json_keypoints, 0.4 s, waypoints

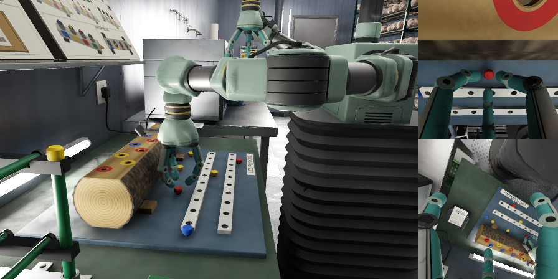R 362 -124 338, 0 0 -100, 0 100 0, 142, tips 0 -82 147, 71 41 147, -71 41 147. L 524 301 53, 0 0 -100, 49 -87 0, 30, tips 0 23 146, 20 -11 146, -20 -12 147. Base. Camera 392 957 331, 9 -96 -26, -100 -10 2
{"right": {"points": [361.8, -123.8, 457.9, 361.4, -204.8, 337.9, 361.6, -42.7, 337.9], "thumb": [0.0, -81.8, 146.7], "index": [70.7, 40.8, 146.7], "middle": [-70.7, 40.8, 146.7]}, "left": {"points": [523.9, 301.4, 172.8, 536.2, 279.1, 52.8, 511.5, 323.0, 52.7], "thumb": [0.0, 22.9, 146.1], "index": [20.2, -11.3, 146.1], "middle": [-20.2, -11.9, 146.8]}, "base": [0.0, 0.0, 0.000]}

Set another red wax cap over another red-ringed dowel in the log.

{"right": {"points": [361.8, -124.2, 457.8, 361.6, -205.2, 337.7, 361.7, -43.1, 337.9]}, "left": {"points": [524.3, 300.7, 150.6, 536.5, 278.6, 30.7, 512.2, 322.0, 30.5], "thumb": [0.0, 23.0, 146.1], "index": [20.3, -11.4, 146.1], "middle": [-20.0, -11.9, 146.8]}, "base": [-0.5, 0.0, 0.000]}
